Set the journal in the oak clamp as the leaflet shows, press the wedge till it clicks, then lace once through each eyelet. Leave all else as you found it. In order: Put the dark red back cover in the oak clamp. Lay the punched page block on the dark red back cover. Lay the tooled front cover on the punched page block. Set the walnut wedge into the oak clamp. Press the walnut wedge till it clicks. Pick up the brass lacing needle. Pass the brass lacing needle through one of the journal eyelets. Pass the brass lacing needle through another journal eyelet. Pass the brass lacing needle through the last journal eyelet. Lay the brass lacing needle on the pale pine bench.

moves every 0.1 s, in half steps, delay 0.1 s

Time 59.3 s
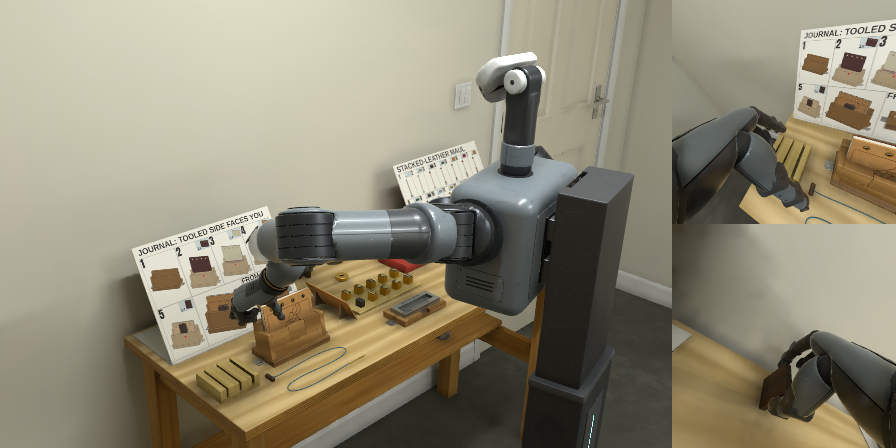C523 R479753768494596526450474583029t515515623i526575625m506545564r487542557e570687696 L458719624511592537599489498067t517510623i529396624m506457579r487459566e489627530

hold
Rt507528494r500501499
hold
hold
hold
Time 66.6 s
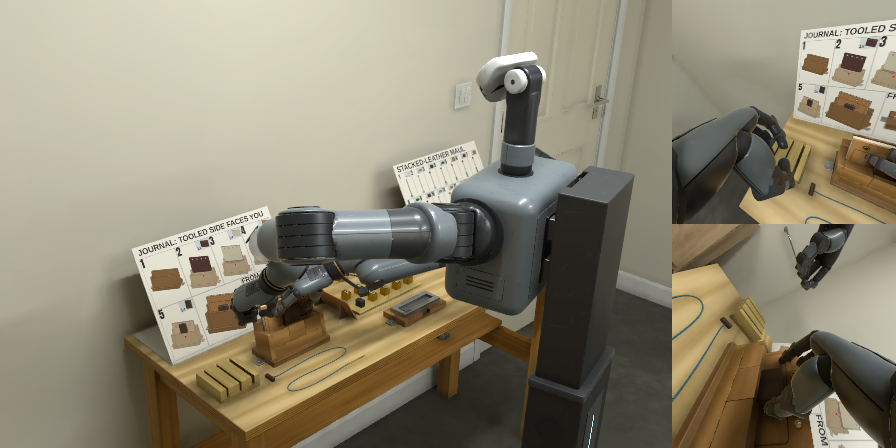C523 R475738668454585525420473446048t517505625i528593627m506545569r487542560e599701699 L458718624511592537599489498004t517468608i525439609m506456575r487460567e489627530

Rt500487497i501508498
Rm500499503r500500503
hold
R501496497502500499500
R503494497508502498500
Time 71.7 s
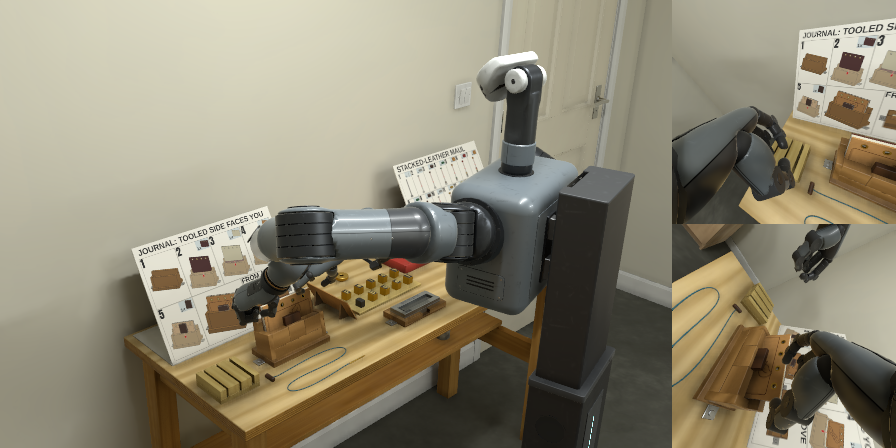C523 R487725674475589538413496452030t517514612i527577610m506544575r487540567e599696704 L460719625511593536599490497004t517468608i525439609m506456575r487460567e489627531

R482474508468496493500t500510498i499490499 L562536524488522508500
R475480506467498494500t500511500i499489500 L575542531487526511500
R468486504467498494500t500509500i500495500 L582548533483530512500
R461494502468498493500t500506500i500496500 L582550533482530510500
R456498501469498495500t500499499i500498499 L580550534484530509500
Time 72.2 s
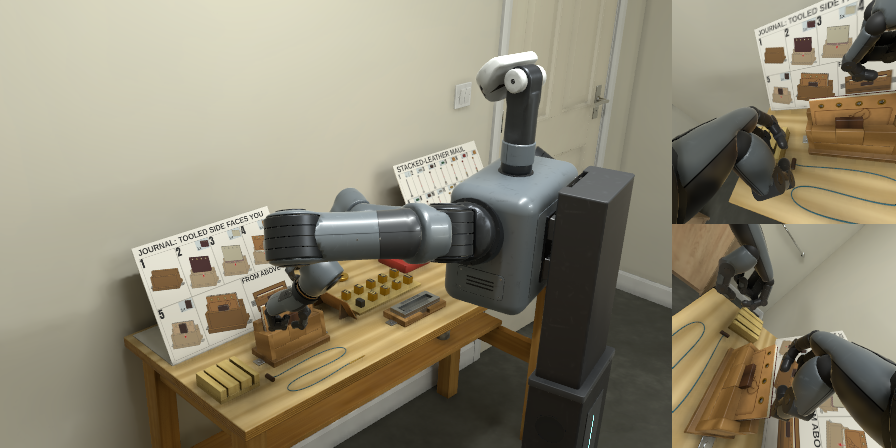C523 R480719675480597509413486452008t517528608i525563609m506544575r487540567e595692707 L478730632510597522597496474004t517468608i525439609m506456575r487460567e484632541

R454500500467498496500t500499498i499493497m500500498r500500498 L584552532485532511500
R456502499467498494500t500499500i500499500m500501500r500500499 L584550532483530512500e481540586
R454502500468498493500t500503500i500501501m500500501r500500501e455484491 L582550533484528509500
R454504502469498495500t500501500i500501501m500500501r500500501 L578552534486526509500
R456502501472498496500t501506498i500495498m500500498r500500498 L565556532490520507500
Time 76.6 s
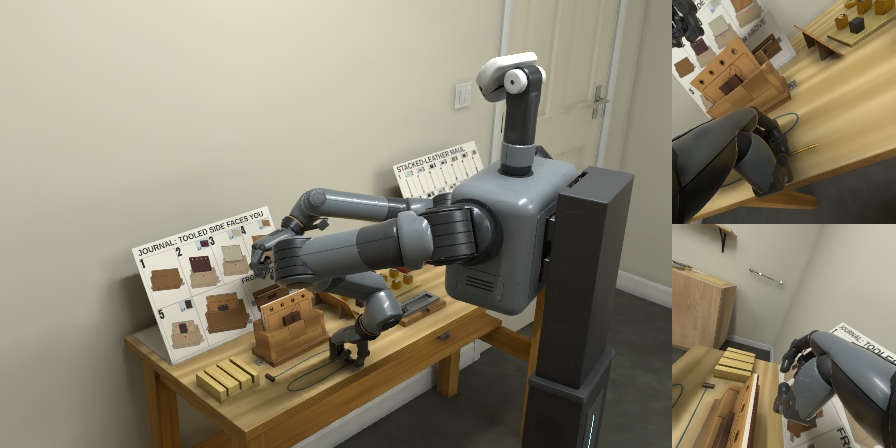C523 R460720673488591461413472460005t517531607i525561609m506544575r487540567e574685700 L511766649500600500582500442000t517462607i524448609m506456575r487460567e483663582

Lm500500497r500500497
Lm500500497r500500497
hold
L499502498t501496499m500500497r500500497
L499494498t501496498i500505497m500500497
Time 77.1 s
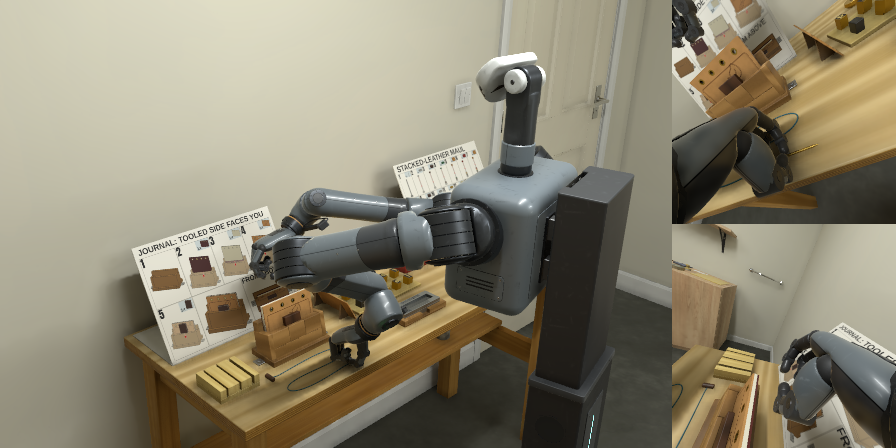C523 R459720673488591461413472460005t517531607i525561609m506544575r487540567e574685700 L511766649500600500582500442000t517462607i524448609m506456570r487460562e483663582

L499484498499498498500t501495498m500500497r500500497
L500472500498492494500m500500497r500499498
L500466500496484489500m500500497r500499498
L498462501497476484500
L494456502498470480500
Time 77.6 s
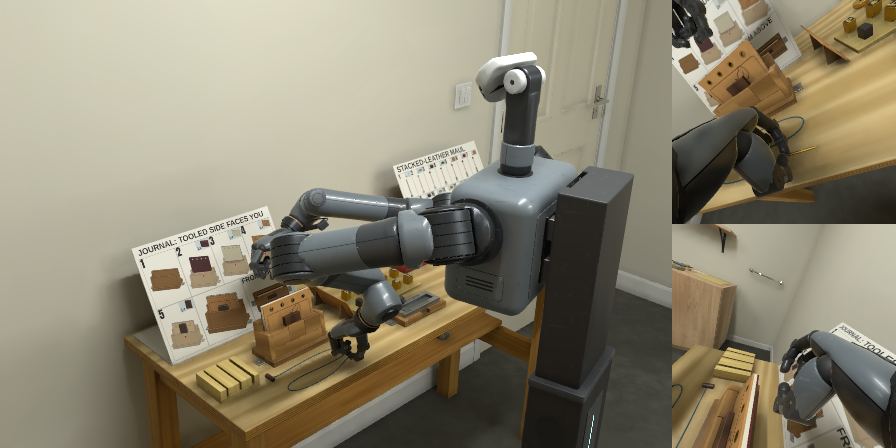C523 R459720673488591461413472460005t517531607i525561609m506544575r487540567e574685700 L511760649505600499585496448000t517461607i524449609m506456565r487459558e482660580

L488460502495470478500m500499499r500499499
L481466500495470478500
L477474499495470478500
L472480498495468478500
L470484497497468478500
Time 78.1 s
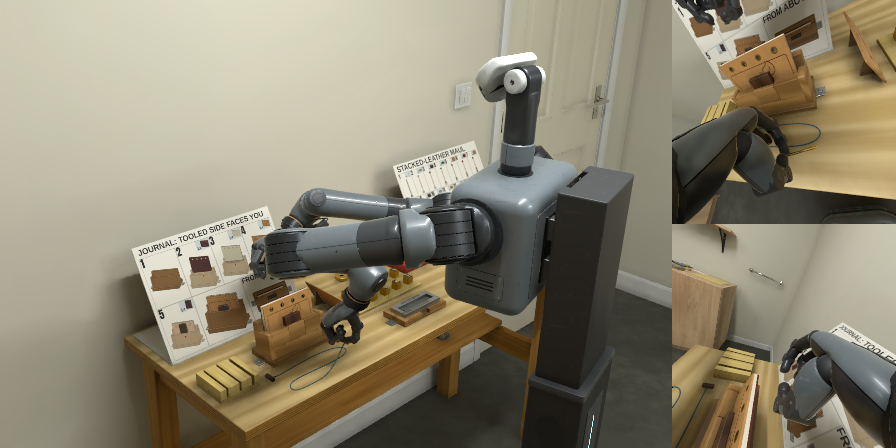C523 R459720673488591461413472460005t517531607i525561609m506544575r487540567e574685700 L508750649524597499594477474000t517461607i524449609m506455563r486458557e480655575

L470484497498470480500
R499502498 L470484497496470480500
R499504498 L470484499495470478500
R499508498 L470486497495470478500
R499510496 L470486497497468478500
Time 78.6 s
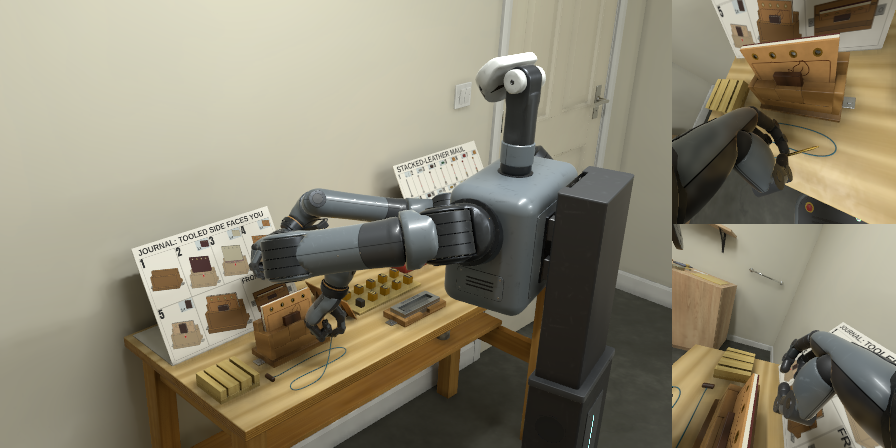C523 R459721673488591461413472460005t517531607i525561609m506544575r487540567e573686700 L501746649542591505591458503000t517461607i524449609m506455563r486458557e480654569

R500510494 L470484497498468480500
R500512494 L470484497496470480500
R498514494 L472484496495470478500
R498516494 L472486496497470478500
R498516492 L472486496497470478500
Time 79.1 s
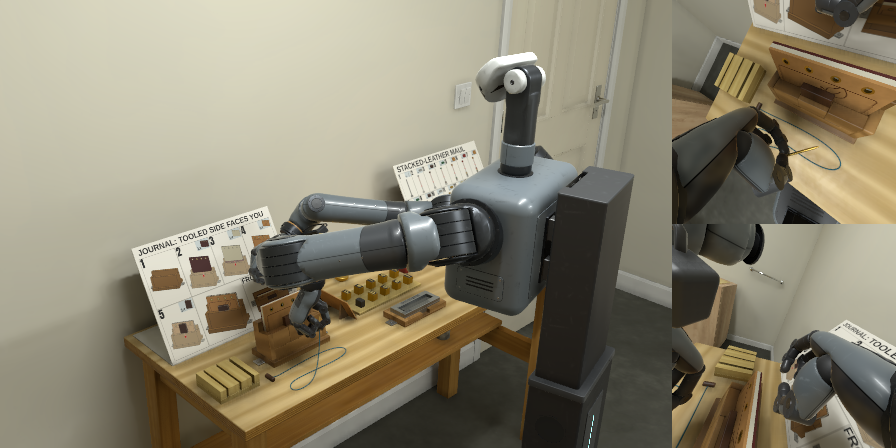C523 R459724672488591461413472460005t517531607i525561609m506544575r487540567e573686699 L493741648556581516576442530000t517461607i524449609m506455563r486458557e480655565

R499518492 L472486496495470478500
R499516492 L472484496496470480500
R498516492 L472484496498468480500
R498514494 L473486496497468478500
R498512494 L473486494495470478500
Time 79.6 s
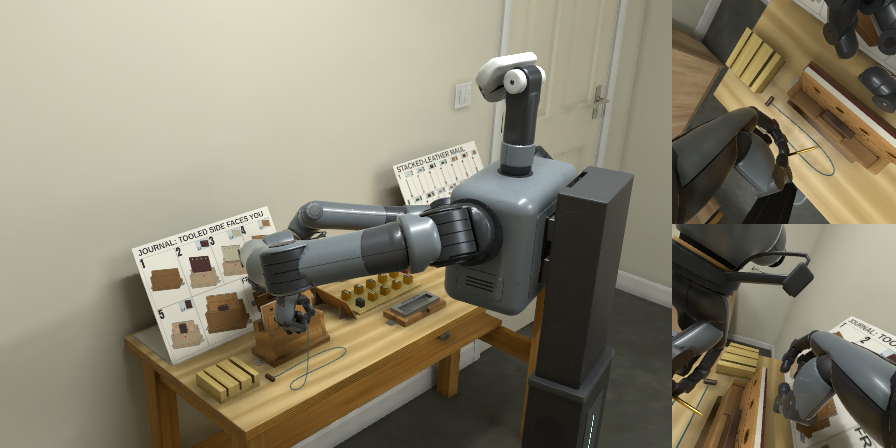C523 R458729670488591461413472460005t517531607i525561609m506544575r487540567e572688697 L485737648564570532551431551000t517461607i524449609m506455563r486458557e480657562

R498510494 L472484496496470480500
R499510496 L472486498498470480500t501498499i500504497
R501508497 L476486497498472480500m500501502r500500501
R501506497 L477488499496474482500
R499504498 L477494507497484490500t501496499i500505497
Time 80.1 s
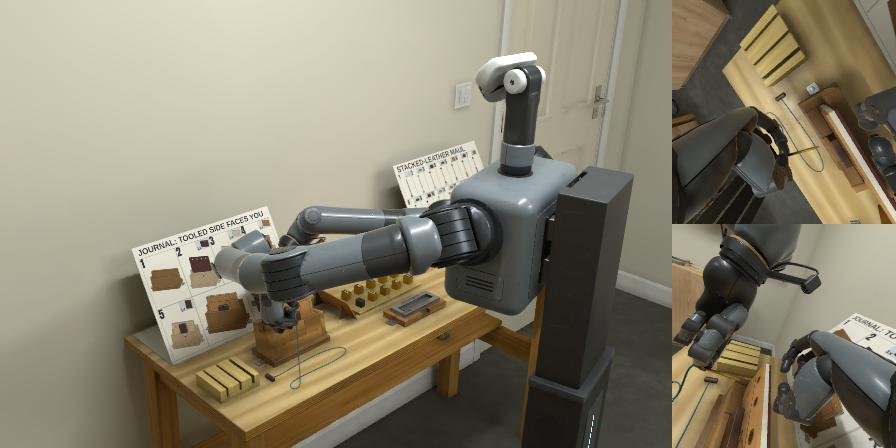C523 R458732669488591461413472460005t517531607i525561609m506544575r487540567e572688695 L478732648566558548520426564000t517462607i524449609m506455564r486458557e481659561

R499504498 L480502515499494496500
L487502512
Li500506496m500499499r500500499
hold
L502500499
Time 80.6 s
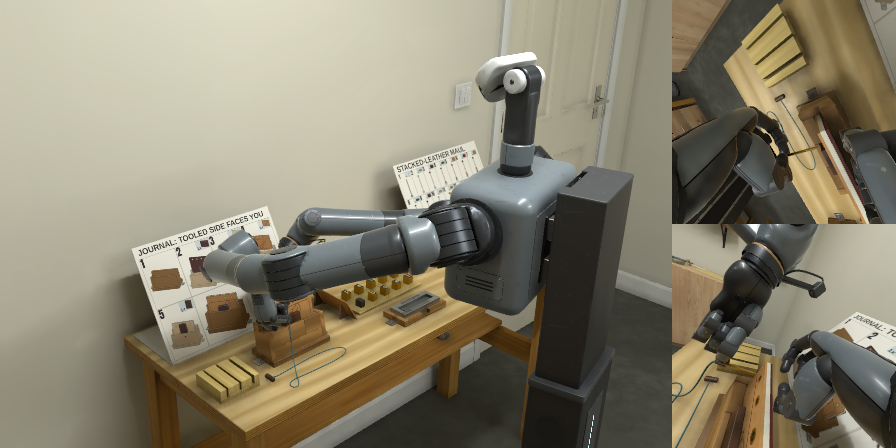C523 R458733668488591461413472460005t517531607i525561609m506544575r487540567e572689695 L474732650565556552511426566000t517461607i524449609m506455565r486458557e481660564

hold
hold
R499504498 L496502508499498498500
R499508496 L492504513497498497500
R498512494 L485504519497500497500
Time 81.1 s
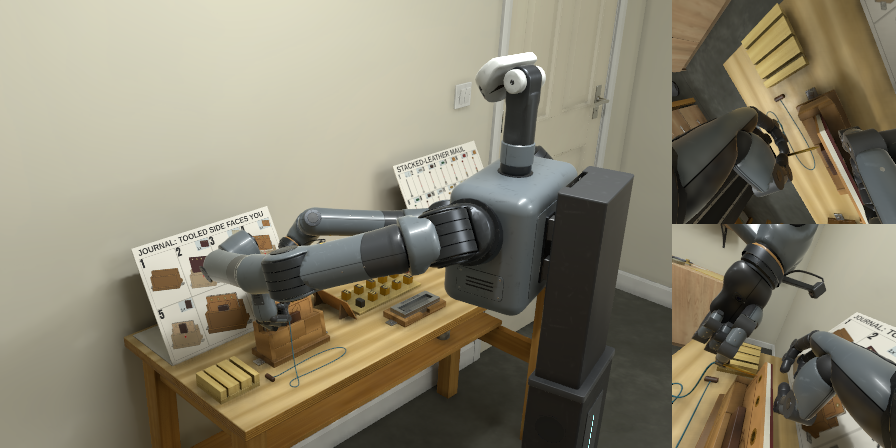C523 R458733668488591461413472460005t517531607i525561609m506544575r487540567e572689695 L474732651565556552510426566000t517461607i524449609m506455564r486458557e481661565

R498514494 L482504522
R501514496 L480506523
R501512496 L479504521
R501508496 L481504519
R499506496 L484504516
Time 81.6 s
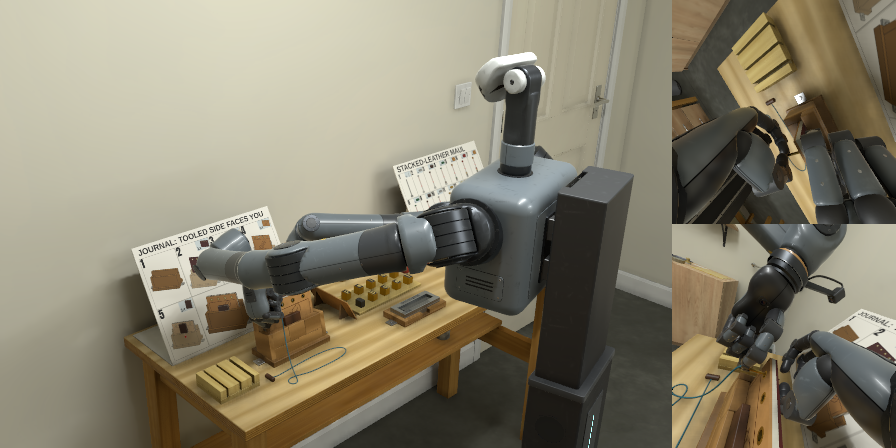C523 R458736667488591461413472460005t517531607i525561609m506544575r487540567e571689693 L469733657566555551509427567000t517461607i524449609m506455564r486458557e482662575

L493502511
hold
hold
hold
hold
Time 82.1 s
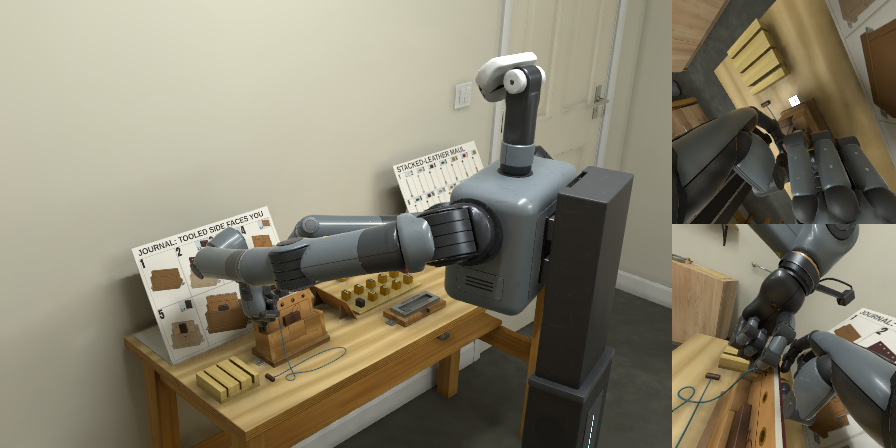C523 R457737666488591461413472460005t517531607i525561609m506544575r487540567e571689693 L467734659565556551509427567000t517461607i524449609m506455564r486458557e483663579

hold
Rt500506500i499495500
hold
Ri499495500
Rt500503500i499495500
Ri499495500 Lt501497499i500504498
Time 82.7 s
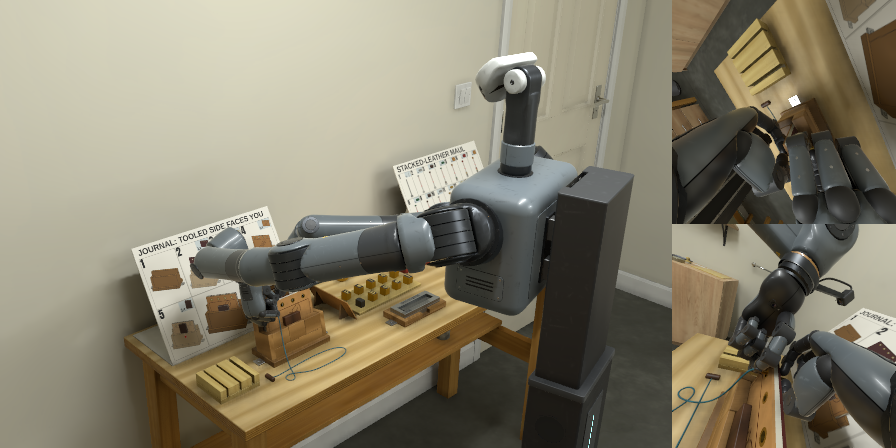C523 R457737666488591461413472460000t517536607i525557609m506544575r487540567e571689693 L467734659565556551509427567000t517461607i524449609m506455564r486458557e483663579

Rt500503500i499495500 L500500500m500501501r500500501
Rt501499499i500499499
Rt501502498i500498497m500500498r500500498
Rt501504497i500496496m500500497r500500497 Lt501496498i500505497
Ri500497498m500500497r500500497
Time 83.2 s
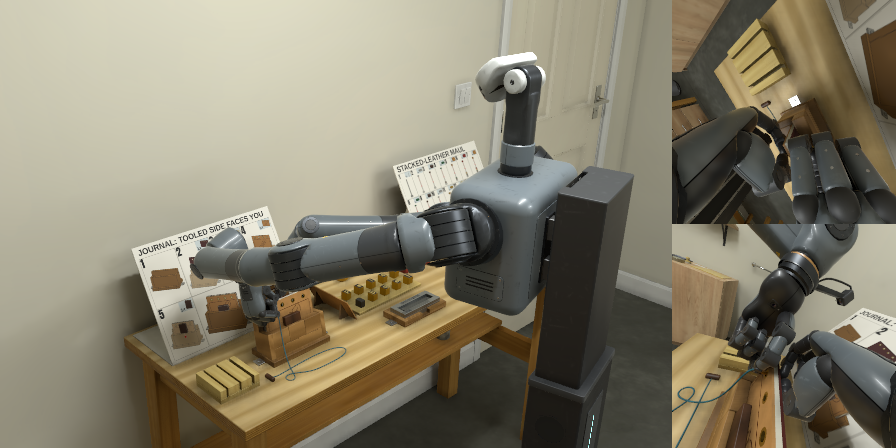C523 R457737666488591461413472460000t517538607i524552608m506544574r487540566e571689693 L467734659565556551509427567000t517461607i524449609m506456565r487458557e483663579

Rt501503499i500497499m500500497r500500497 Lt501495498m500500499r500500499
Rt501503499i500496498m500500497r500500497
Rm500500497r500500497
Rt501504499i500496498m500500497r500500497
hold
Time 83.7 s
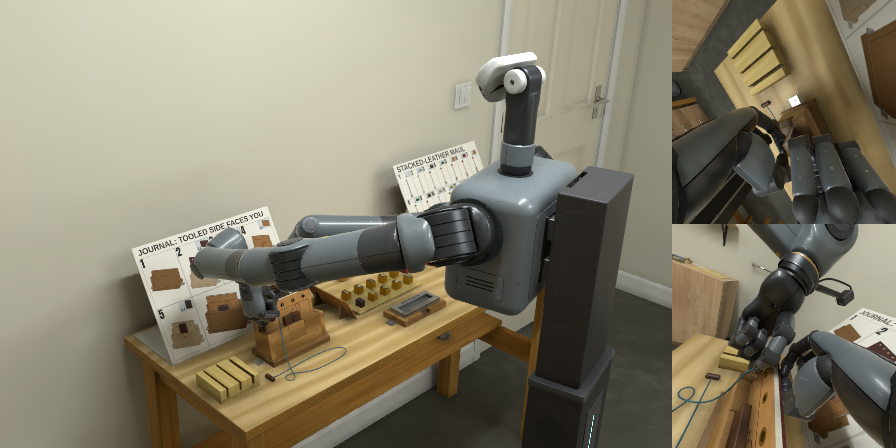C523 R457737666488591461413472460000t517538606i524552608m506544569r487540561e571689693 L467734659565556551509427567000t517461607i524449609m506456564r486458557e483663579

Rt501506498i500494497m500500497r500501497 Lt500498499i500503498
Ri499493496m500500497 Lt500500499i500501500
Rt501507497m500500497 Lt500501500i500499500
Rt501506498m500501498r500501499 Lt500502500i500498500
Lt500502500i500497500
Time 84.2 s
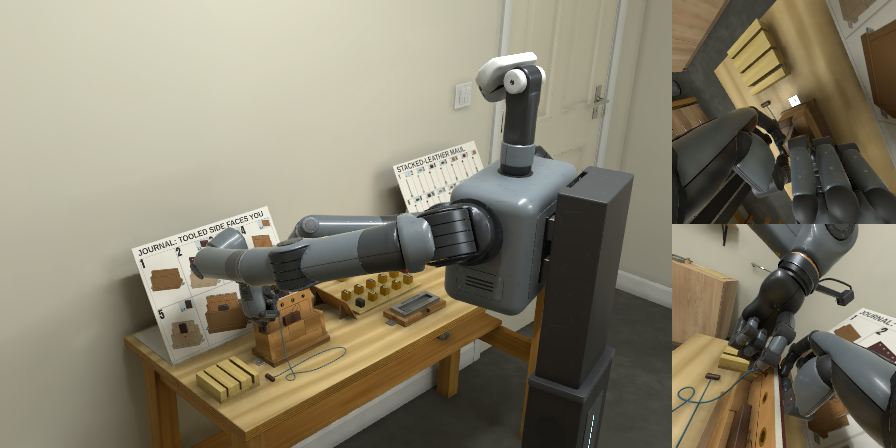C523 R457737666488591461413472460000t517539607i524551609m506544565r487541558e571689693 L467734659565556551509427567000t517462607i524448610m506456564r486458557e483663579

Rt501503499i500495497r500501500 Lt500506500i501493500m500501503r500501503
Rt501502499i500496497m500499502r500500501 Lt500506500i501492500m500500506r500501505
Rm500499503r500500502 Lt500504500m500501507r500501505
Lm500500506r500501506
Rm500500502r500499502 Lm500500505r500501505
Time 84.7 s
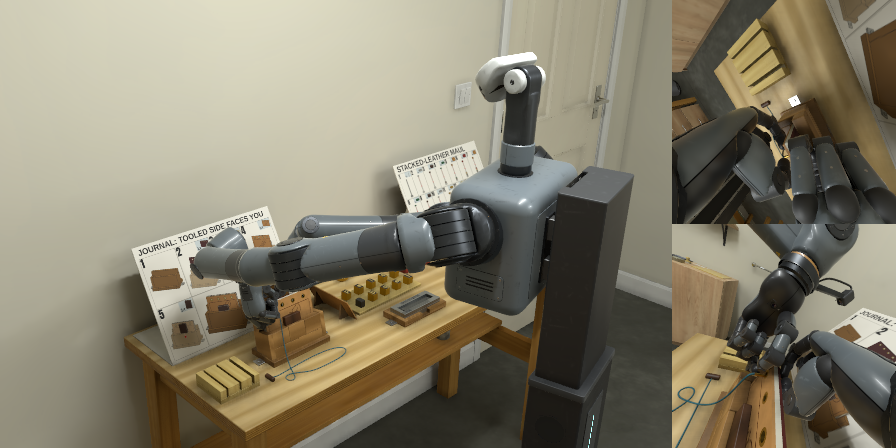C523 R457737666488591461413472460000t517539607i524551609m506544566r487542559e571689693 L467734659565556551509427567004t517468607i525439609m506457571r487459562e483663579

R494502506 L499492492
R483506518 L497480478500498500500r500500502
R475494527503502501500 L506466460501494502500
R471470528505506503500 L528452443501490504500
R476438524508510506500 L546442433501488504500
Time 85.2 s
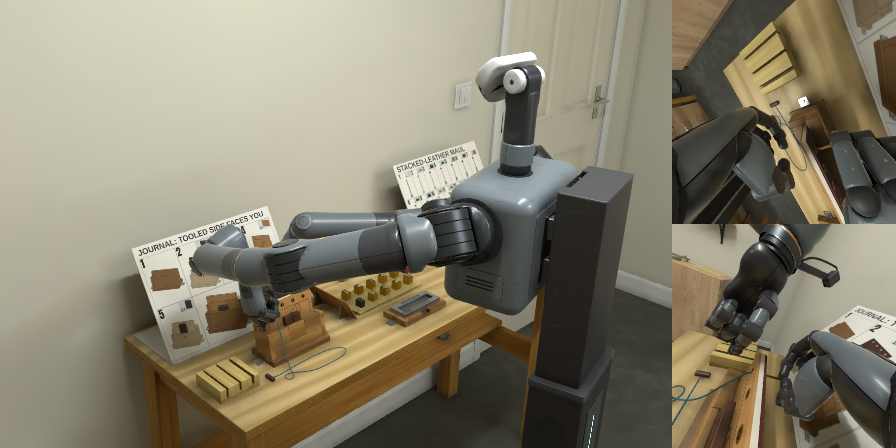C523 R453736671487592462412472461000t517539607i524551609m506544568r487541560e567687692 L467729653563556554508427568005t517469607i525439610m506456575r487460566e481660572

R488410514513512508500 L552440433501488504500
R499396504514512510500 L546448446501490504500
R504392499511508509500t502504499i500495497 L532464463501494502500
R508398493509504508500 L517482480500496500500
R509398489507500508500t502505498i500493496m500500498r500501499e509478529 L506494492
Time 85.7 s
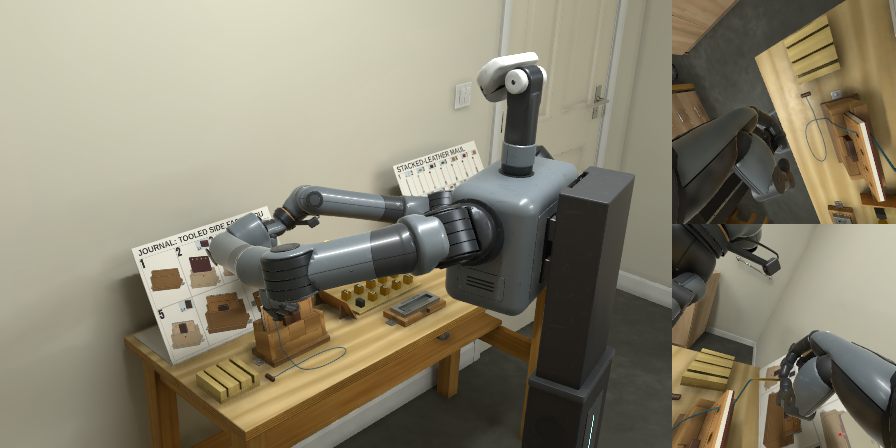C523 R451711673478594473411469465000t517539607i524551609m506544568r487541560e570684699 L478716639555558560505426567005t517469607i525439610m506456575r487460567e482651546

R510398486507500508500
R512394486509500508500t501503499i499496497r500501498
R515396487509500508500m500500501r500499500
R515396487509500508500
R512398486506498506500
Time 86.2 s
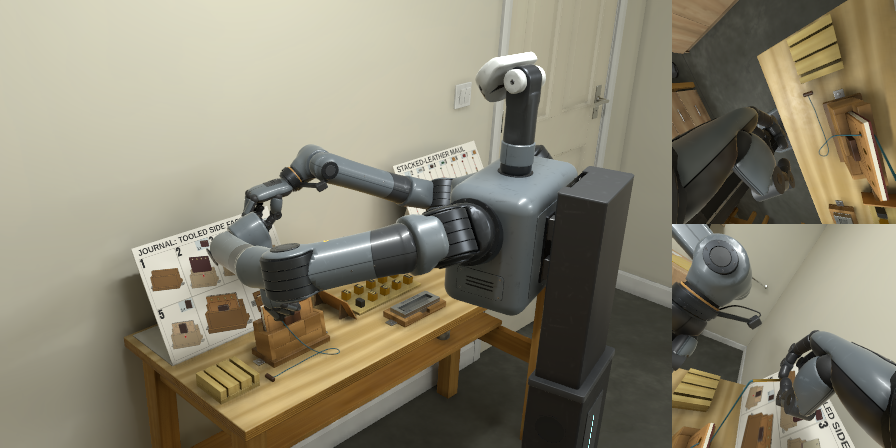C523 R454683670470594481414465463000t517539607i524551609m506544566r487541559e571677705 L478716638555558560504426567005t517469607i525439610m506456575r487460567e482650545

R512396486506498506500m500500502r500500502
R513396488509500508500
R515396487509500508500
R514398485507500508500
R513396488507500508500
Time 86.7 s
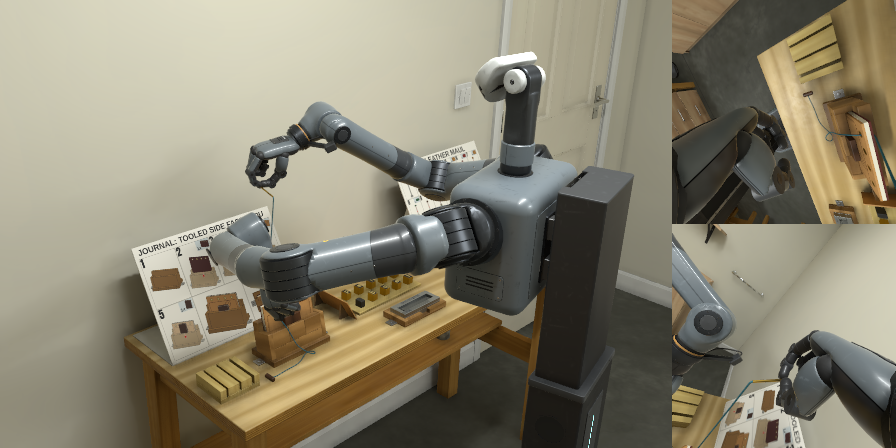C523 R457654667464592488417462460000t517539607i524551609m506544569r487541561e567666708 L478716638555558560504426567005t517469607i525439610m506456575r487460567e482650545

R513396488508500506500
R513396488508500506500
R512398486509500508500
R514396485509500508500
R515394487509500508500
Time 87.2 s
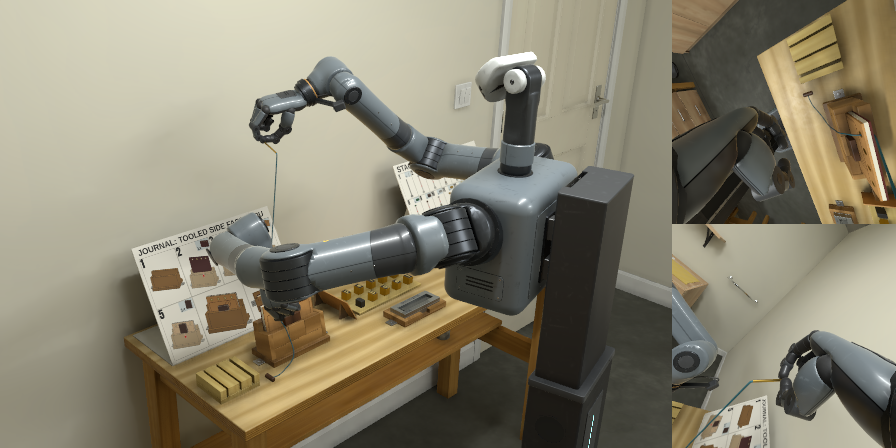C523 R460626663457590495419460457000t517539607i524551609m506544569r487541561e561651708 L478716638555558560504426568005t517469607i525439610m506456575r487460567e482650545

R515396487507500508500
R514396485507500508500
R512398486509500508500 L500500500
R513400488509500508500
R513408488507500508500
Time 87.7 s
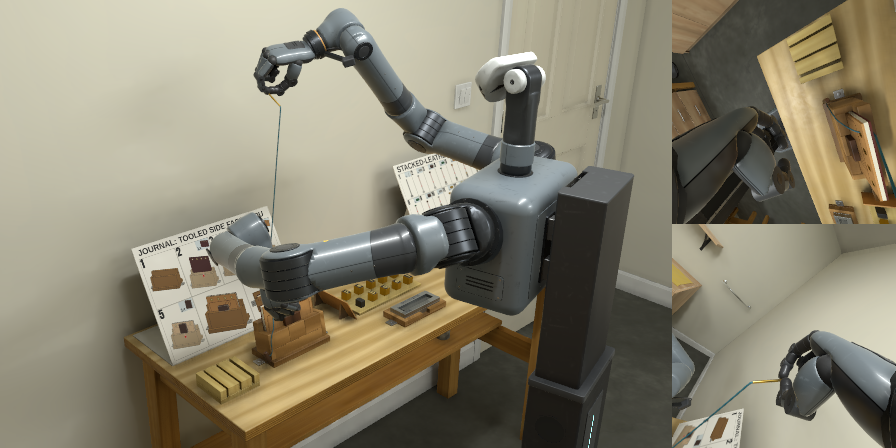C523 R463597660451587502422457454000t517539607i524551609m506544569r487541561e557633704 L478716638555558560504426568005t517469607i525439610m506456575r487460567e482650545

R512424490506500506500
R508448493504500505500
R505482496
R501518497497500499500
R502554499494500494500
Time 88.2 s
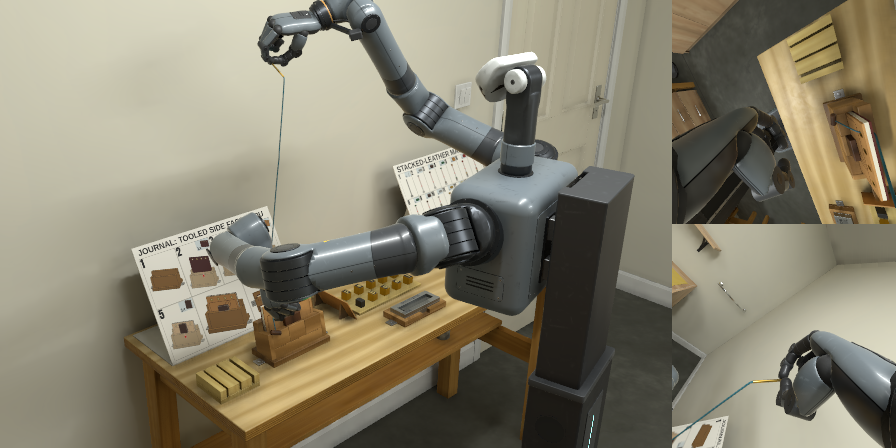C523 R465584658448585505424456452000t517539607i524551609m506544569r487541561e556621699 L478716638555558560504426567005t517469607i525439610m506456575r487460567e482650545

R505580496491500492500
R506596494489500491500e511566528
R508604491488500489500
R510606493488500487500
R510606491488500487500
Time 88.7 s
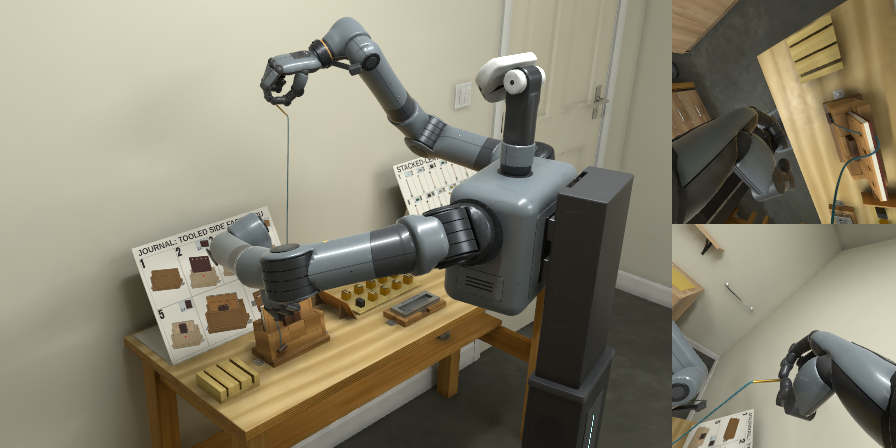C523 R467607656455589497421458456000t517539607i524551609m506544569r487541561e558636705 L478716638555558560504426568005t517469607i525439610m506456575r487460567e482651545

R508606491489500487500
R508606491489498487500
R508606491488498489500
R506606494488500489500
R507604496488500489500
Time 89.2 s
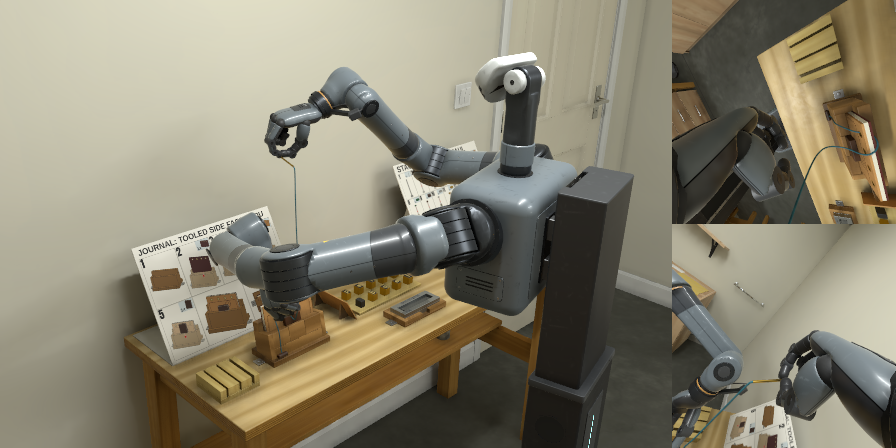C523 R470637653465593486416462460000t517539607i524551609m506544569r487541561e563657708 L478716638555558560504426567005t517469607i525439610m506456575r487460567e482651545

R507606496490500488500
R506606498490500488500
R505608503490498488500
R504606507491498490500
R503606510491500490500
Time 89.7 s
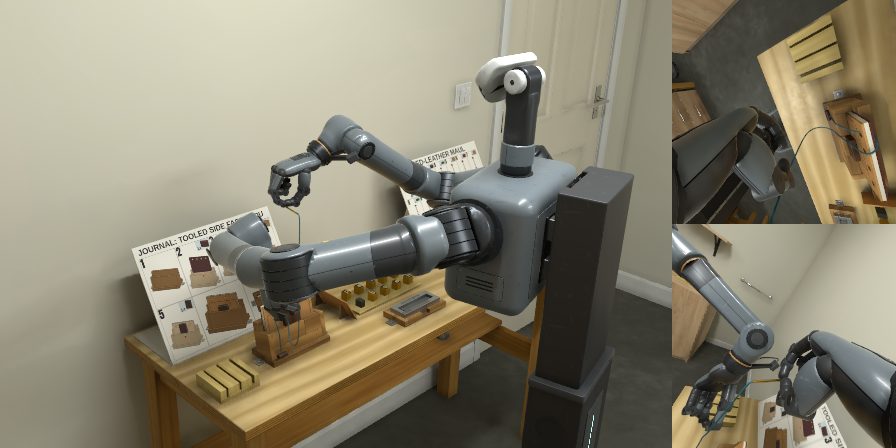C523 R472666652474594477413467463000t517539607i524551609m506544569r487541561e572674708 L478716638555558560504426567005t517469607i525439610m506456575r487460567e482651545

R502606512491500492500
R500606513491500492500
R500606515493500492500 L501502504
R500606515494500494500 L502508512
R500606515492500494500 L503516522
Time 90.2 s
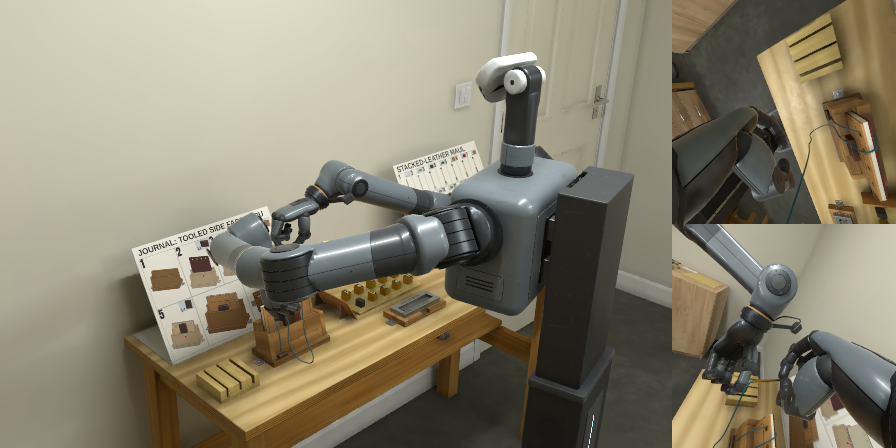C523 R472695655482593469411471466000t517539607i524551609m506544569r487541561e582686706 L478716639555558560504426567005t517469607i525439610m506456575r487460567e482651545

R500606515491498492500 L505520530
R501602516493498492500 L506522534
R501596516494500494500 L506522532
R501578510494500495500 L503518524
R502554506497500497500 L503512516
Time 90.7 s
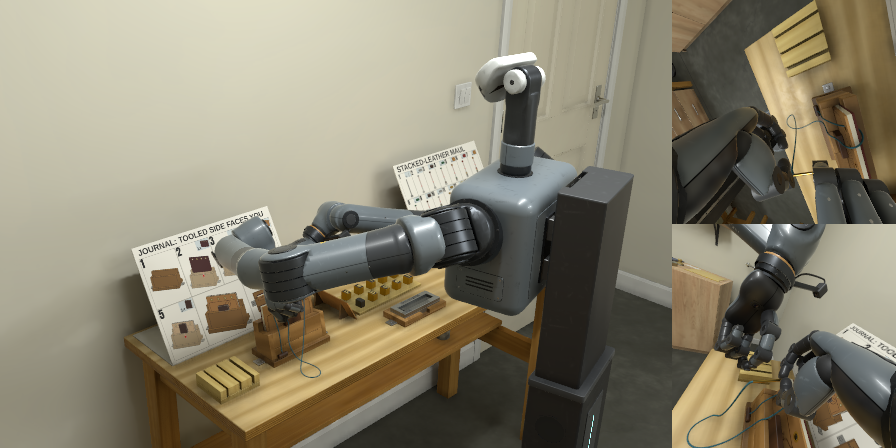C523 R473723659488592463409475467000t517539607i524551609m506544569r487541561e587693702 L480722647555558560504426568005t517469607i525439610m506456575r487460567e481655553

R501528504497500499500 L503506510
hold
hold
hold
hold
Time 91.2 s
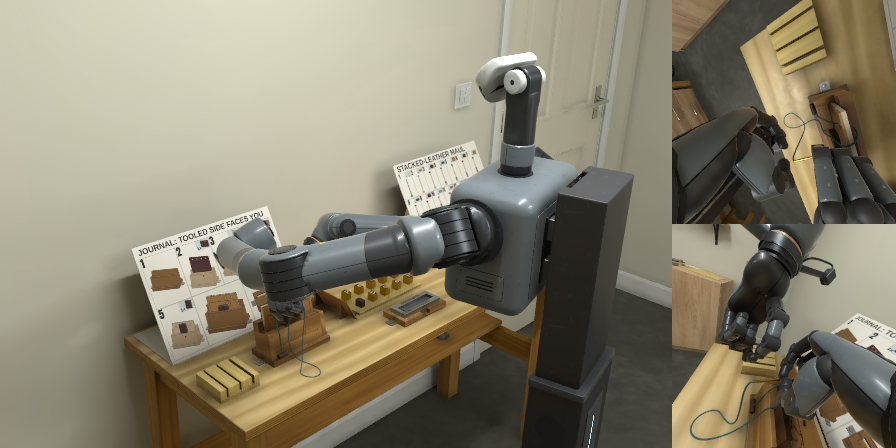C523 R473728660489591461409475467000t517539607i524551609m506544569r487541561e588695701 L480723649555558560504426567005t517469607i525439610m506456575r487460567e481656555

R500500500
hold
hold
hold
hold
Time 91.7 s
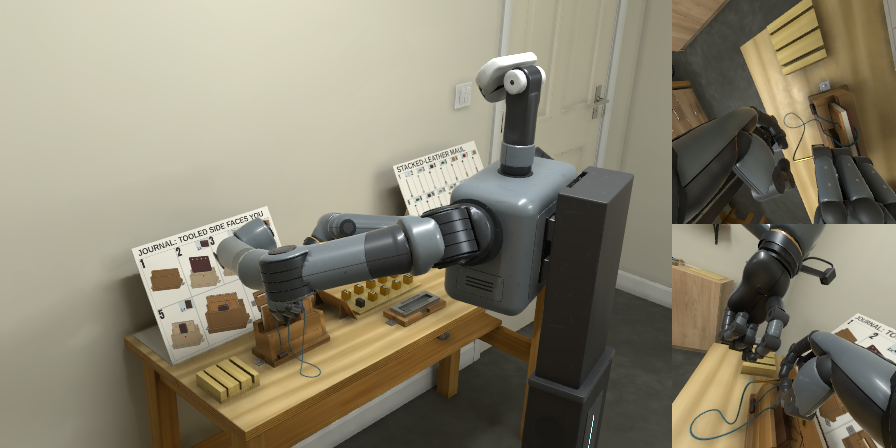C523 R473728660489591461409475467000t517539607i524551609m506544569r487541561e588695701 L480723649555558560504426567005t517469607i525439610m506456575r487460567e481656555

hold
hold
hold
hold
hold
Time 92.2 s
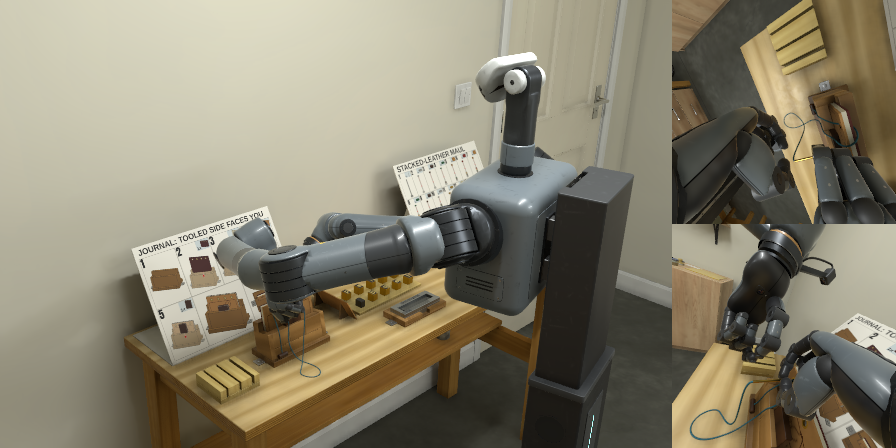C523 R473728660489591461409475467000t517539607i524551609m506544569r487541561e588695701 L480723649555558560504426567005t517469607i525439610m506456575r487460567e481656555

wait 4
L501502502
L504508507
L507514515
L510518520
L511518522
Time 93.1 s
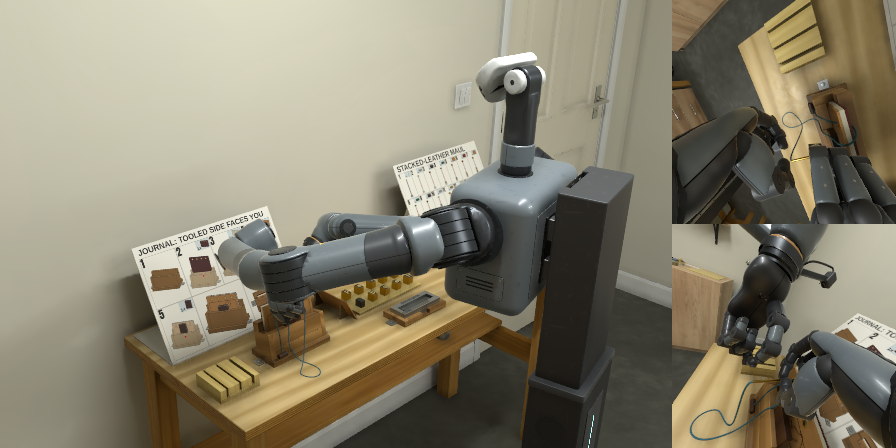C523 R473728660489591461409475467000t517539607i524551609m506544569r487541561e588695701 L481725650555558560504426567005t517469607i525439610m506456575r487460567e481657556

L510516518
L508512512
L506506506
hold
hold
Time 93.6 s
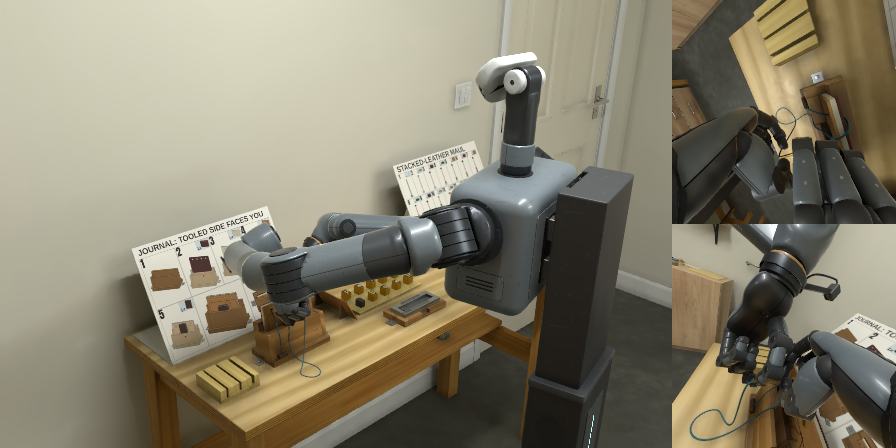C523 R473728660489591461409475467000t517539607i524551609m506544569r487541561e588695701 L483728654555558560504426567005t517469607i525439610m506456575r487460567e481659560

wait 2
Lt500495500i499506499
hold
Li499506499
Lt500497500i499505500
Li499504500
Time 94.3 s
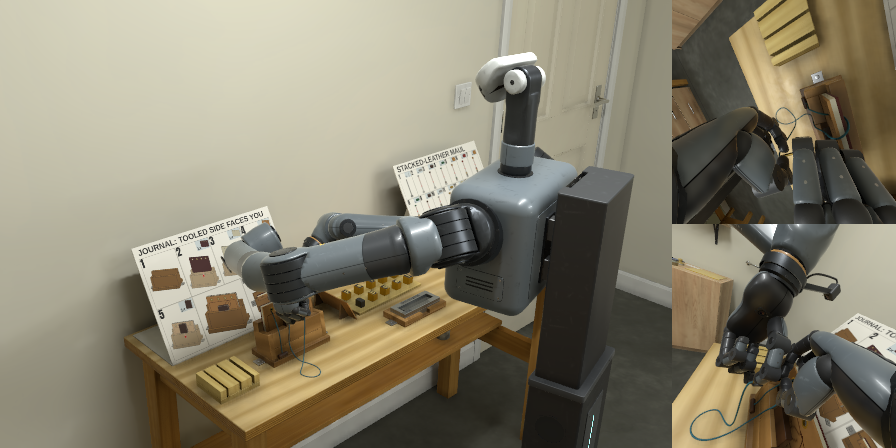C523 R473728660489591461409475467000t517539607i524551609m506544569r487541561e588695701 L483728654555558560504426567000t517464607i525445609m506456575r487460567e481659560

Lt500497500i499504500
Lt500500499i500501499
Lt501498498i500502498m500500499r500500499
Lt501496497i500504497m500500497r500500497
hold
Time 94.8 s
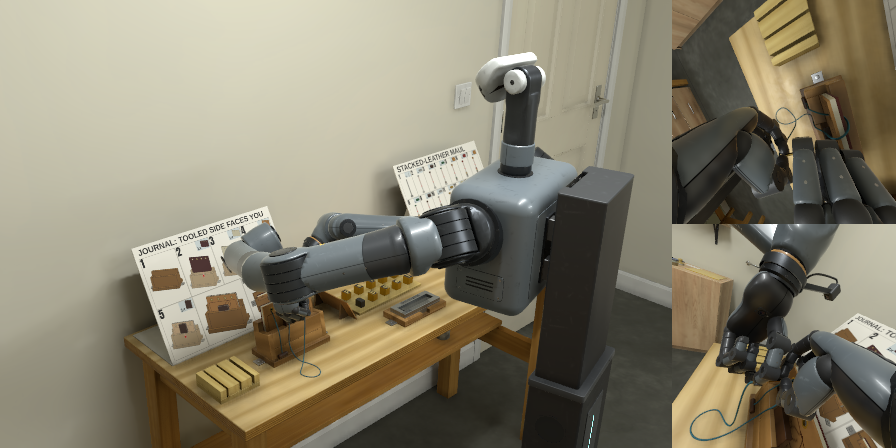C523 R473728660489591461409475467000t517539607i524551609m506544569r487541561e588695701 L483728654555558560504426567000t517463607i524449608m506456574r487460566e481659560

Lt501497499i500503499m500500497r500500497
Lt501498500i500502499m500500497r500500497
Lm500500497r500500497
Li500503499m500500497
Lr500499498
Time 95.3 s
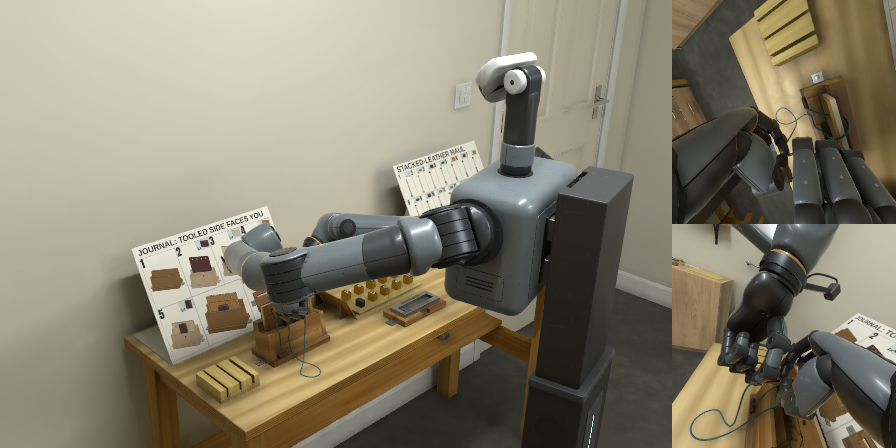C523 R473728660489591461409475467000t517539607i524551609m506544569r487541561e588695701 L483728654555558560504426567000t517462607i524449608m506456569r487460561e481659560

hold
hold
Rt501501499i500498498 Lt501497499i500503498
Rt500499500i500499500
Ri500501500 Lr500500501
Rt500498500i500502500
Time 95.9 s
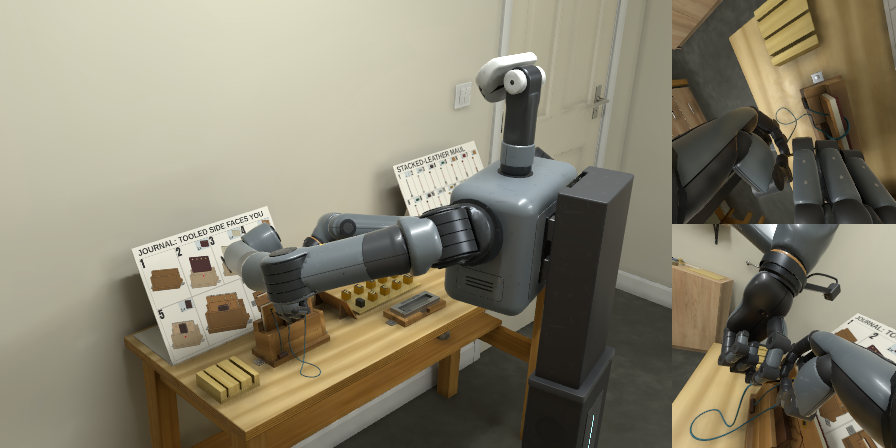C523 R473728660489591461409475467000t516538607i524551609m506544569r487541561e588695701 L483728654555558560504426567000t517462607i524449609m506456568r487459560e481659560

Rt500498500i500503500
Rt500497500i500504500
Rt501492500i501508500m500500502r500500502 L500500500
Rt501493500m500500504r500499504
Rt501496500m500500505r500499504
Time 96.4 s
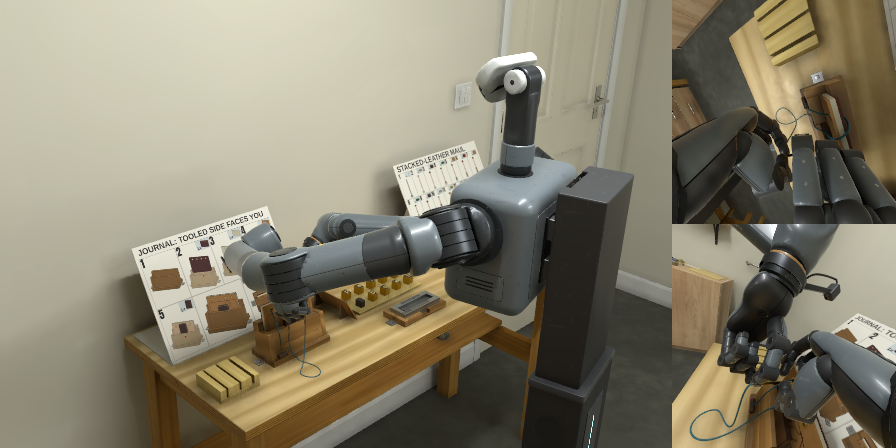C523 R473728660489591461409475467002t517532607i525558609m506544570r487541562e588695701 L483728654555558560504426567000t517462607i524449609m506456568r487459560e481659560

Rt500500501i500502500r500500503
R501494502t500502500m500500502r500500502
R500486506
R495482516501498502500t500501500m500500501
R482482531501494504500
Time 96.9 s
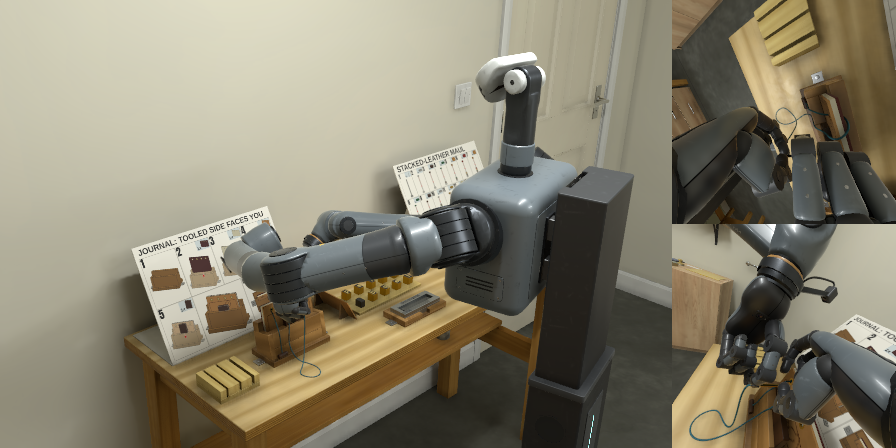C523 R473727660489591461409475467005t517531607i525561609m506544574r487540566e588694701 L483728654555558560504426567000t517462607i524450609m506456568r487459560e481659560

R471492541501490504500 L500502500499500496500
R467506542501490504500 L496506501496502495500
R470518539501492502500 L495510504493504492500
R479528532501496502500 L495512506488504489500
R488528521 L492512509488502489500
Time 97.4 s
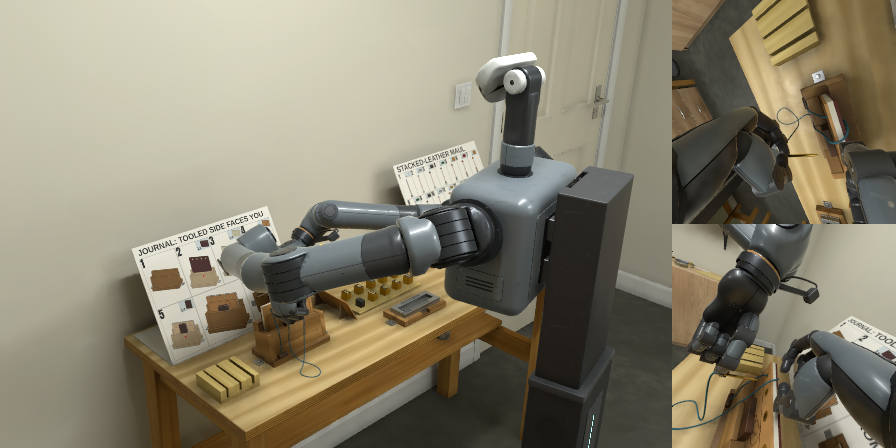C523 R466728671489591461412473460004t517532608i525561609m506544575r487540566e580689702 L483730654559558557502429570000t517461607i524450609m506456568r487459560e481660563

R494522514 L489510512494502494500
R496512508 L490506509
R499504503 L495502506
L498500501500500500500t500498500i500504498
hold
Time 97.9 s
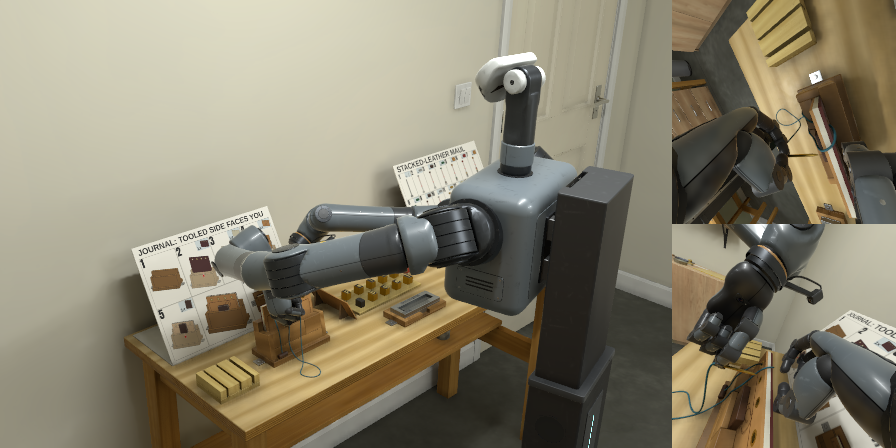C523 R464732674489591461413472460004t517532608i525561609m506544575r487540566e578689701 L481732657562557553500432573000t517461607i524450609m506456568r487459560e481662570

hold
hold
hold
R499504498 L501500502497500497500
R499508496 L499500503491498492500
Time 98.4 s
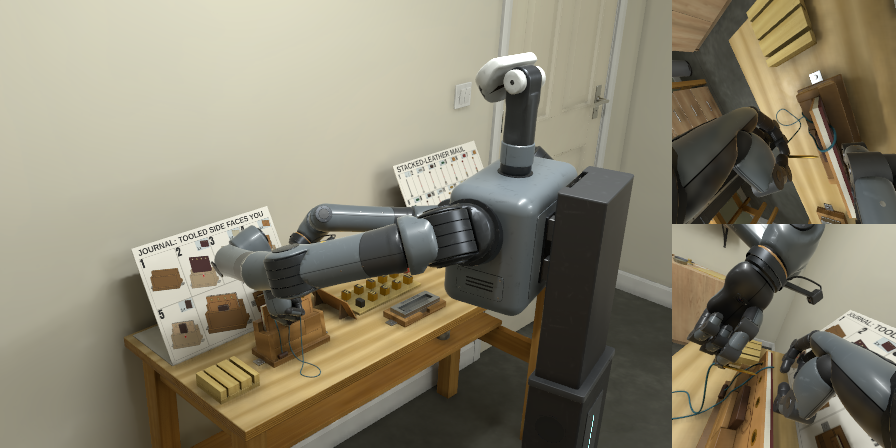C523 R464732674489592461413472460004t517532608i525561609m506544575r487540566e578689701 L480732656562557553500432574000t517461607i524450609m506456568r487459560e481662570

R499510496 L495500506489498491500
R499512498 L492502509489498491500
R499512496 L488504514494500494500
R501512496 L481506521
R500510494 L478506524
